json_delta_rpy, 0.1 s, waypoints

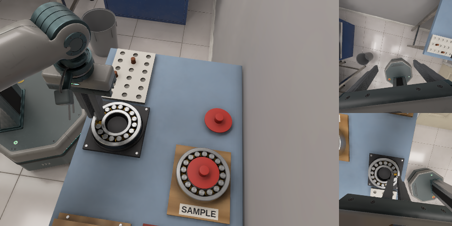R 425 -515 71, 0 0 -100, -94 35 0, 13. L 520 -14 252, 0 0 -100, 0 -100 0, 128. Camera 511 -854 620, 15 48 -87, 97 -23 4

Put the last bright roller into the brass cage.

{"right": {"position": {"x": -0.1, "y": -0.1, "z": -12.0}, "rotation": {"roll": 0.1, "pitch": 0.1, "yaw": 0.0}, "grip": 0.08}, "left": {"position": {"x": -0.4, "y": -0.4, "z": 0.3}, "rotation": {"roll": 0.0, "pitch": -0.1, "yaw": 0.0}}}
